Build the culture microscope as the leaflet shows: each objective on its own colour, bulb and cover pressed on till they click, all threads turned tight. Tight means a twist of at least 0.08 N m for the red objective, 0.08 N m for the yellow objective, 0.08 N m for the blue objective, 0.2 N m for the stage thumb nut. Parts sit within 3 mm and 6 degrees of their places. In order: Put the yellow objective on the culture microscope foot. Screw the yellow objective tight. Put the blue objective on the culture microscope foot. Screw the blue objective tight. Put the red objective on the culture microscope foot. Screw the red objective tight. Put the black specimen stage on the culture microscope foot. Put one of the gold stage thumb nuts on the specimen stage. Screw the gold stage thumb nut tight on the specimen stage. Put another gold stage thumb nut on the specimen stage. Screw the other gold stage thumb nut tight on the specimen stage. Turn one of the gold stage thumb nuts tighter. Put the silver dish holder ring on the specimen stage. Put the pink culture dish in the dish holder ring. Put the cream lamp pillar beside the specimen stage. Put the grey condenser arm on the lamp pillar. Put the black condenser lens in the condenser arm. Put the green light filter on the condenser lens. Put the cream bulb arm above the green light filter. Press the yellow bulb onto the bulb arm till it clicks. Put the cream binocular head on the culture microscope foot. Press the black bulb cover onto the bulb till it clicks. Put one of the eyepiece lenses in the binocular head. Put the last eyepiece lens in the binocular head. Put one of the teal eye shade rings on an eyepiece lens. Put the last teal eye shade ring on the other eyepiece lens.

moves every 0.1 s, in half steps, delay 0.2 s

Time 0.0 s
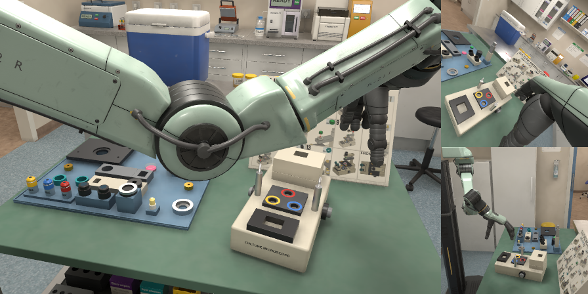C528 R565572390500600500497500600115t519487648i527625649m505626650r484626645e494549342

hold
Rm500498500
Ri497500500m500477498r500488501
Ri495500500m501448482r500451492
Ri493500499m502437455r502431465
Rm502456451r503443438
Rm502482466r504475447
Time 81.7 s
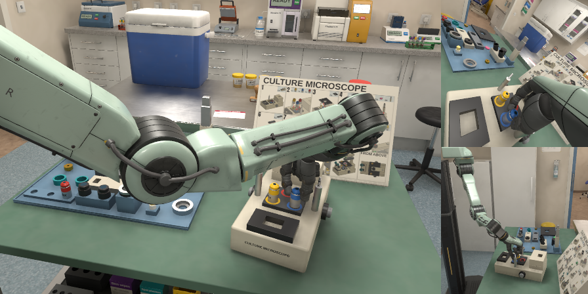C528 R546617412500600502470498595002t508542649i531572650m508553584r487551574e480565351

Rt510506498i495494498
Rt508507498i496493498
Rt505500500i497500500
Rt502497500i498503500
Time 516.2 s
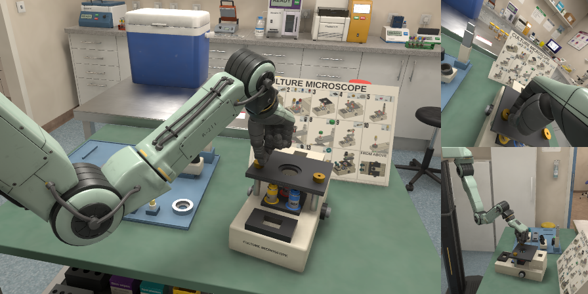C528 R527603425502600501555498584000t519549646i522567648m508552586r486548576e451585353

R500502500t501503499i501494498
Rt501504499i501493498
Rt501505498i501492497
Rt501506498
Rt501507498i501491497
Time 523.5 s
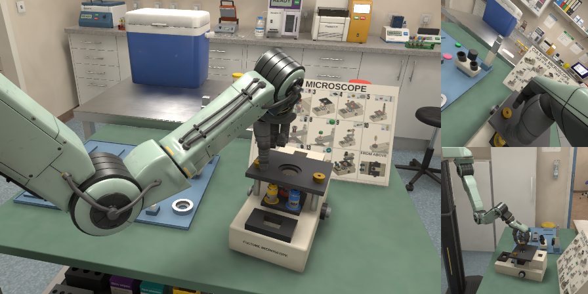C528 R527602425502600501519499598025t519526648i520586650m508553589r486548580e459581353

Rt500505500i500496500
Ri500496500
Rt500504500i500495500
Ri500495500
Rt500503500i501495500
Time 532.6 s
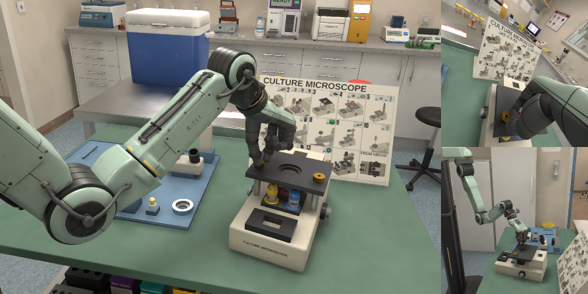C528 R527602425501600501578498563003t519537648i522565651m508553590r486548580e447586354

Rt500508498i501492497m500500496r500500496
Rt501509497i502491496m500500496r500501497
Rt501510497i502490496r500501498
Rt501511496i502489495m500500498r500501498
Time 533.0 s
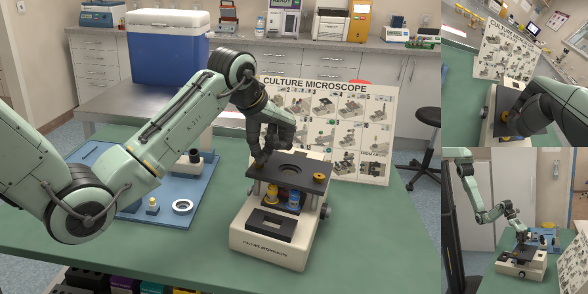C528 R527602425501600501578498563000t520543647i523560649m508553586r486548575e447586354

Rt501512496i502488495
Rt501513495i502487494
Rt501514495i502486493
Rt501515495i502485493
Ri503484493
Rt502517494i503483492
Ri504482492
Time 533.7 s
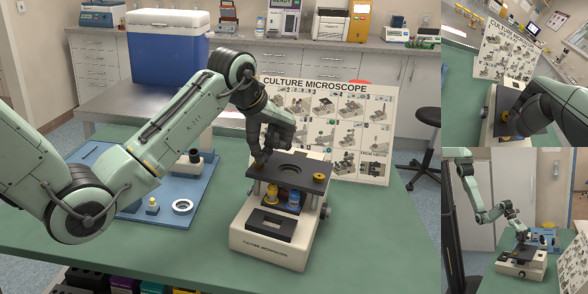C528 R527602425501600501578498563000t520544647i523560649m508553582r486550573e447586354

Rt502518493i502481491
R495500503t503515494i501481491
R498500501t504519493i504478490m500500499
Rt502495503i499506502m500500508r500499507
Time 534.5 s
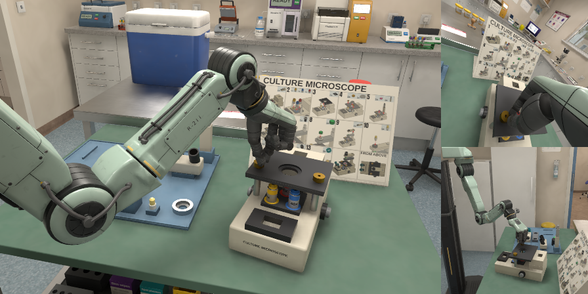C528 R527602425502600501578498563000t519545649i522564650m508553589r487549579e447586354

Rt505535484i507465482m500500496r500500497
Rt509550469i511451466r500500496
Ri511454467m500500496r500500496
Rt509541477i509460474m500500496r500500497
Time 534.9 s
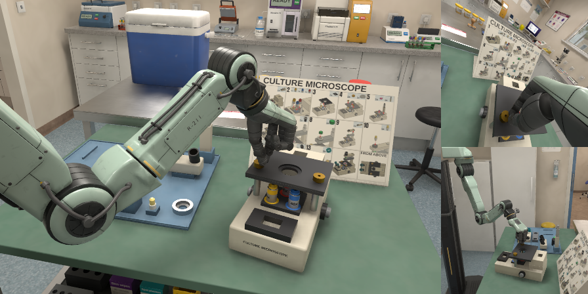C528 R528602425501600501578498563000t517549648i523560649m508553587r486549577e447586354

Rt508534483i507465480m500500496r500500497
Rt509537480i508462477m500500496r500501497
R500500500t509538480m500500496r500501497
Ri508461477m500500496r500501497
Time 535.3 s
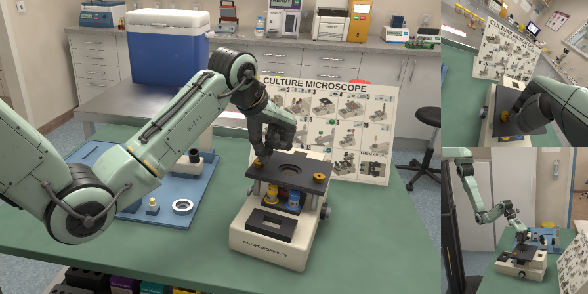C528 R528602425501600501578498563000t516551647i523560649m508553582r487549573e447586354

Rm500500497r500501497
Rm500501497r500501497
Rr500501498
Rt508532484i506468482m500501500r500501500
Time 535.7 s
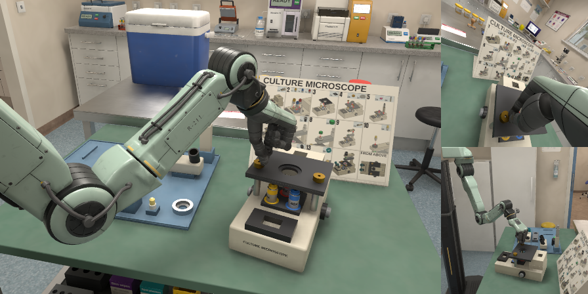C528 R528602425501600501578498563000t516550647i523560650m508553577r486551569e447586354

Rt505509495i501492495m500499506r500498505
Rt503483501i497518500m500500507r500497508
Rt503476502i496526501m500498510r500499507
Rt502479502i497524501m500498506r500500507
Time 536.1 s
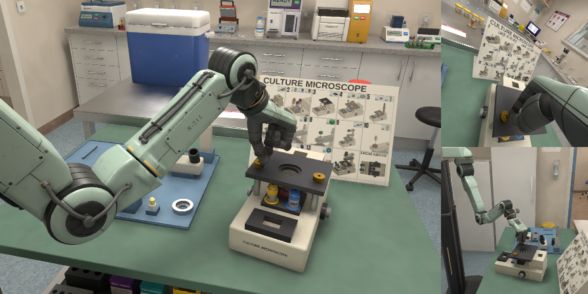C528 R528602425501600501578498563000t517548647i523561649m508553580r487550571e447586354

Rm500499505r500500505
hold
Rm500501502
hold
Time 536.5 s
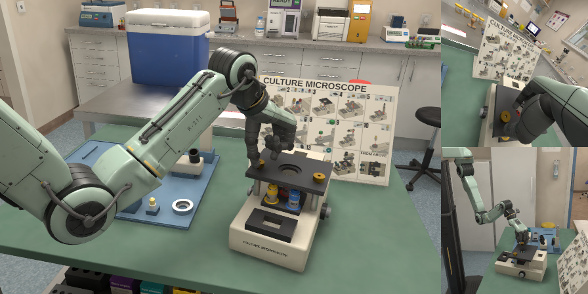C528 R528602425501600501578498563023t519527649i520586650m508551588r487549579e447586354

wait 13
R500500500500494500500
R500500500500488500500
R500500500500484500500
R500498500500484500500
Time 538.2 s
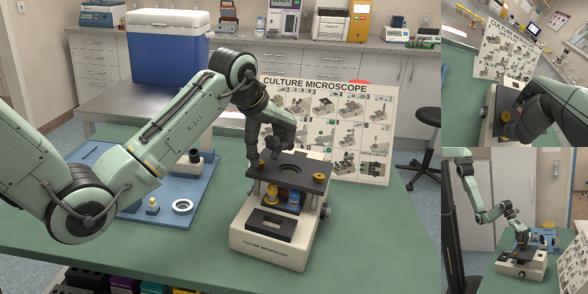C528 R528602425501600501577498564025t519526649i520587650m508552589r487549580e448586354

R500498500500486500500
R500500500500486500500
R500500500500484500500
R499500498500484500500
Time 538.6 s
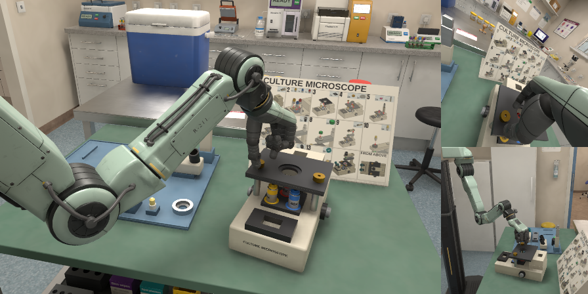C528 R528602425501600501568498574025t519526649i520587650m508552589r487549580e449586353

R499500498500486500500
R500500500500486500500
R500500500500484500500
R500500500500486500500
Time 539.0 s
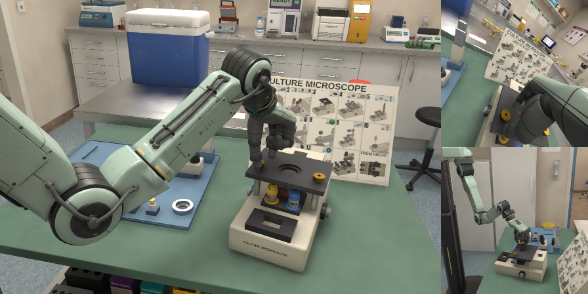C528 R528602425502600501560498580025t519526649i520587650m508552589r487549580e451585353

R500500500500492500500
hold
hold
R491500505499500503500
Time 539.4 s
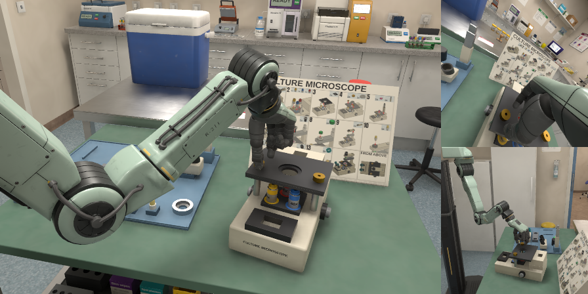C528 R528602425502600501552498586025t519526649i520587650m508552589r487549580e452585353

R484502508t500502500
R486510507499500503500t500504500i500496500
R491516505t500503500
R496512502t500501500i500499500
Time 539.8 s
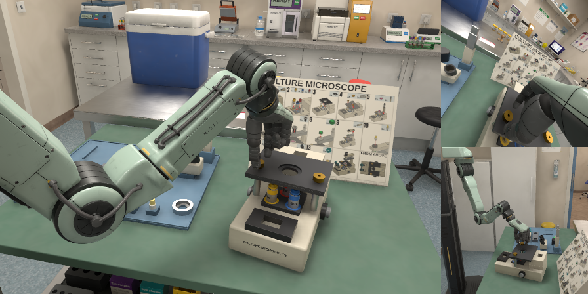C528 R526603426500600500552499586023t519527649i520587650m508552589r487549580e452585353

Rt500504499i500498499m500500499r500500499
Rt500501500i500499500m500500501r500499500
Rt500501500
Rt500504500i500496500m500500499r500500499
Rt501509498i501491498m500499496r500500496
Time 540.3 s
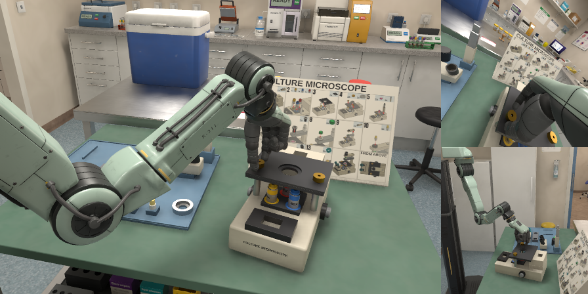C528 R525605426500600500552500586018t519531648i520584649m508552589r487548580e451585353

Rt500498500i500501500m500501500r500501500
Ri500503501m500501502r500500502
Rt499496501i499503501
Ri500497501
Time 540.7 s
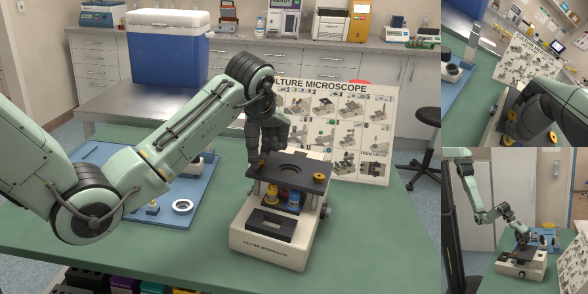C528 R525605426500600500552500586014t520533648i520581649m508552588r487549578e451585353

Ri500496500
Ri500495500
Ri501494500
hold
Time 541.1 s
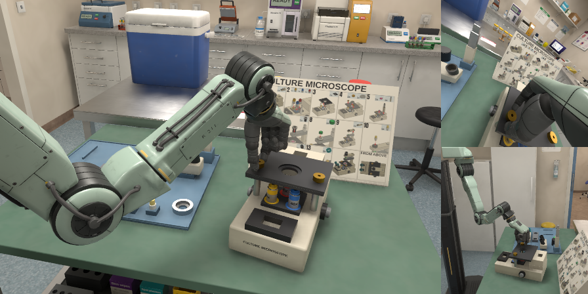C528 R525605426500600500552500586016t519530649i520579650m508553589r487548580e451585353

Ri501495500
Rt500504499i500497499
Rt501508499i501494498m500500498r500500498
Rt501511498i501490497m500499496r500500496
Rt501509498i502489497
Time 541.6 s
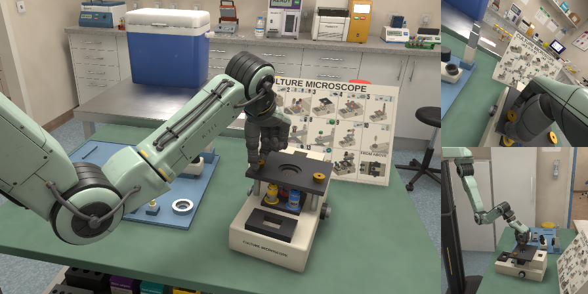C528 R525605427500600500552500586013t519531649i521575651m508553590r487548580e451585353

Rt501510498i502488497m500500496r500500496
Rm500500496r500500497
Rm500500496r500500497
Rm500500496r500501497
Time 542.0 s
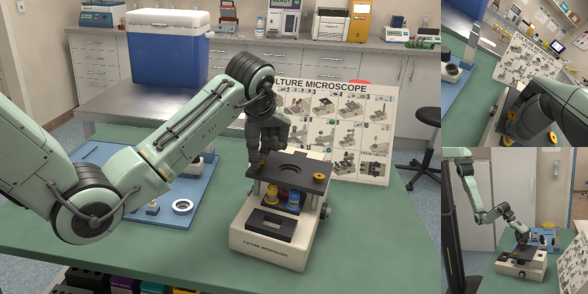C528 R525605426500600500552500586008t520535648i521574650m508552585r487548576e451585353

Rm500500496r500501497
hold
Rm500500497r500501497
hold
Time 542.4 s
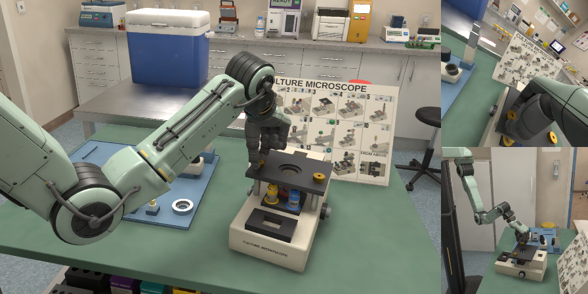C528 R525605426500600500552500586008t520536648i521574650m508552580r487549571e451585353

Rm500501498r500501498
hold
Rm500501499r500501499
hold
hold
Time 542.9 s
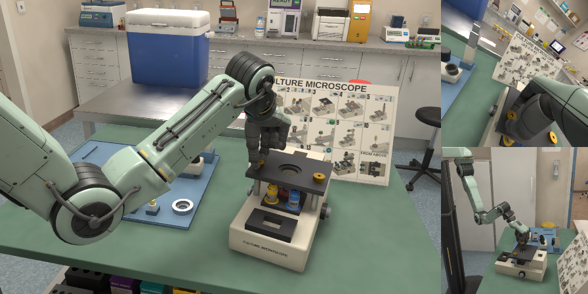C528 R525605426500600500552500586009t520536648i521574650m508554576r486551568e451585353

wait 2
Rt501506498i501494498m500500501r500500501
Rt500496500i500504500m500500503r500499502
Rt498495500i502504500m500500504r500499503
Rt492498500i507502500r500499503
Rt487503500i513497500m500500502r500500503
Rt485508500i514493500m500500502
Rt490509500i509492500r500500502
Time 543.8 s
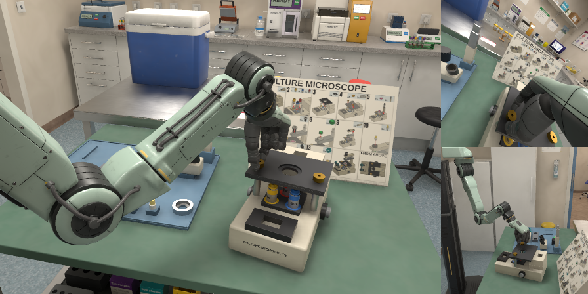C528 R525605426500600500552500586015t517532648i524577650m508554580r487550571e451585353

Rt499509500i501491499m500500502
Rt507511499i495489497
Rt510511499i493488497r500500501
Rt510506500i494491498m500500501
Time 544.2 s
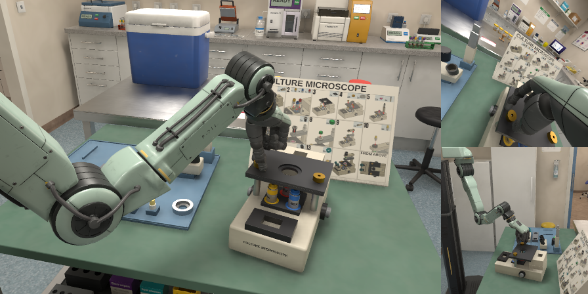C528 R525605426500600500552500586001t503541648i538568650m508554582r486550573e451585353

Rt511506499i495492497
Rt511506499i494492496
Rt513506498i494492496
R499500498t514507498i493492496
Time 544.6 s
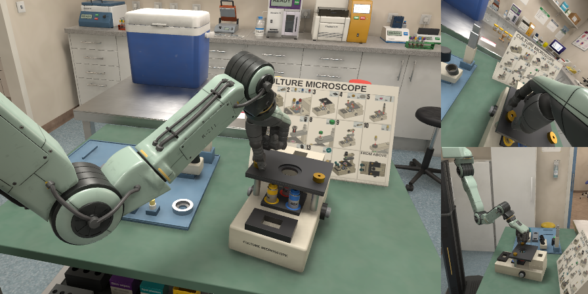C528 R525605427500600500552500586000t506543649i534567651m508554583r486550574e451585353

Rt515507498i493491496m500500501
Rt515509497i493490496r500500501
Rt516510497i495489496
hold
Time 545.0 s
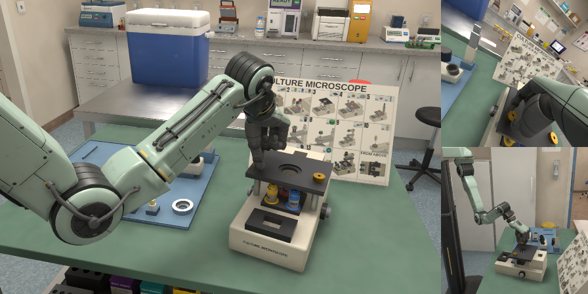C528 R525605427500600500551500586004t508540648i528572651m508554584r486550574e451585353

Rt512498501i497502500
Rt509494501i499504500
Rt506494501i499505500
Rt497497500i504502500
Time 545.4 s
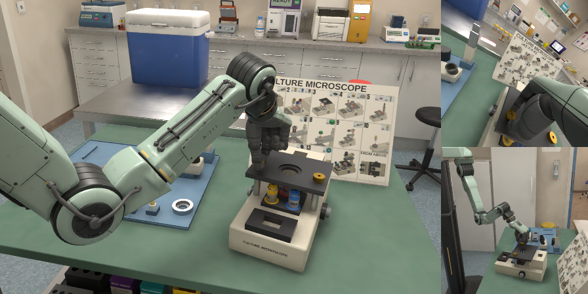C528 R526605426500600500551500586007t515537648i521574651m508554584r486550575e451585353

Rt488501500i511498500
Rt483506500i515494500
Rt486509500i513492500
Rt495509499i506492499
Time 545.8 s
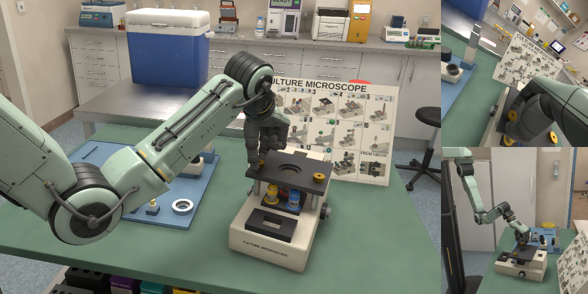C528 R525605426500600500552500586015t515532649i526578651m508554584r486550575e451585353

Rt504511499i497490498
Rt510512499i493487497
Rt511507500i494490497
Ri495491497
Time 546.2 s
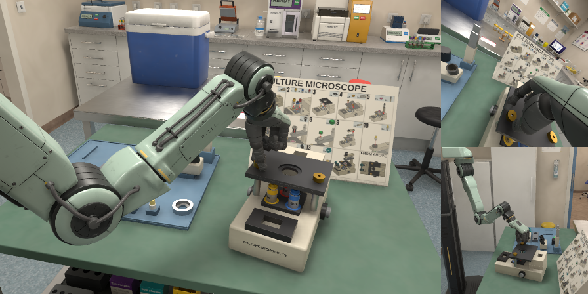C528 R525605426500600500552500586000t504543648i537568650m508554584r486550575e451585353

Rt510507499i494492496
Rt511507498i493492496
Rt513507498i493492496
Rt515507497i494491496
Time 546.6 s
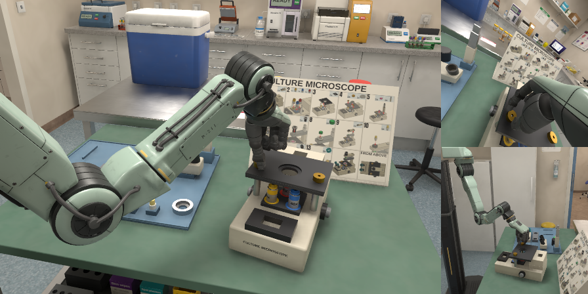C528 R525605426500600500552500586000t506542649i534568651m508554584r486550575e451585353

Rt515508497i494490496
Rt515509497i494489496
Rt515510497
Rt512511498i498488496
